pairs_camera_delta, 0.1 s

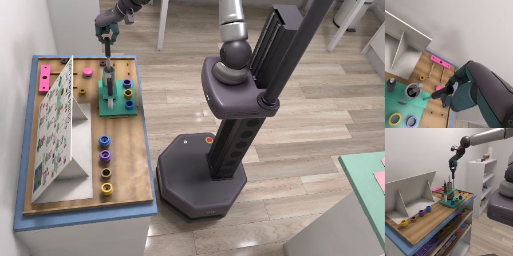R -314 -321 1224, -16 58 80, -99 -8 -14, 5, tips 16 32 124, 15 61 125, 7 45 63, -10 43 56, -22 42 51. Base. Camera 1116, 17 -58 -79

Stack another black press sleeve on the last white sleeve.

position x=-1 y=+3 z=+4 grip=-5 thumb thumb_x=+1 thumb_y=+13 thumb_z=-4 index index_x=+2 index_y=-14 index_z=-5 middle middle_x=+0 middle_y=+0 middle_z=+0 ring ring_x=+0 ring_y=-1 ring_z=+0 little little_x=+1 little_y=-1 little_z=+0 | base forward=+0 left=+0 turn_left=+0.0
